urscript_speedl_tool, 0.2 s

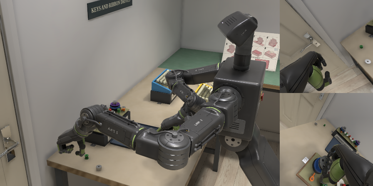R 132 782 1202, 0 100 0, -97 0 25, 25, tips 17 19 107, 16 74 107, 6 44 69, -10 40 62, -22 40 56. L -241 686 964, 0 100 2, 92 0 -39, 8, tips 17 -30 107, 18 -64 108, 6 -43 74, -10 -40 66, -21 -39 60. Base. Camera 1687, 0 41 91, 100 0 0

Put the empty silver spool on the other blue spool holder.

speedl(in_tool([-0.002, 0.000, 0.012, 0.00, 0.00, 0.00]), a=5) # right
rq_move(229) # right
set_thumb([0.000, 0.000, 0.000]) # right
set_index([0.000, 0.000, 0.000]) # right
set_middle([0.000, 0.000, 0.000]) # right
set_ring([0.000, 0.000, 0.000]) # right
set_little([0.000, 0.000, 0.000]) # right
speedl(in_tool([0.000, 0.000, 0.000, 0.00, 0.00, 0.00]), a=5) # left
rq_move(232) # left
set_thumb([0.000, 0.000, 0.000]) # left
set_index([0.000, 0.000, 0.000]) # left
set_middle([0.000, 0.000, 0.000]) # left
set_ring([0.000, 0.000, 0.000]) # left
set_little([0.000, 0.000, 0.000]) # left
set_base([0.000, 0.000, 0.00])
